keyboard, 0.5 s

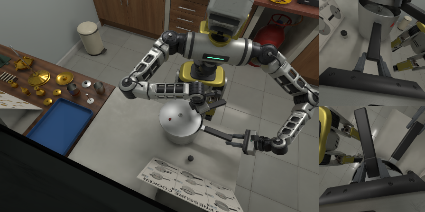R 223 758 428, 32 94 13, 36 1 -93, 32. L 369 838 297, -75 57 33, 41 0 91, 32. Base. Camera 941, 1 86 51, 100 -2 0

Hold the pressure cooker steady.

R> d26 f21 w11 l1 x10 L> x10
